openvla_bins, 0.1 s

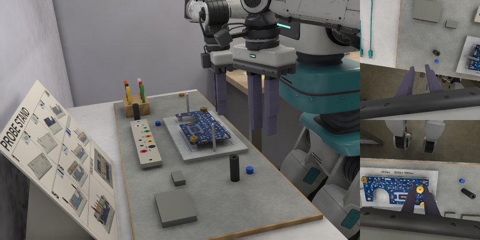R 114 -31 1020, 9 93 36, 11 35 -93, 20. L 174 13 763, 10 93 35, -50 -26 83, 32. Base. Camera 461, -9 -93 -35

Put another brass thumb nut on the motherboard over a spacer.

130 138 128 128 128 128 1 128 128 128 128 128 128 63 128 128 128
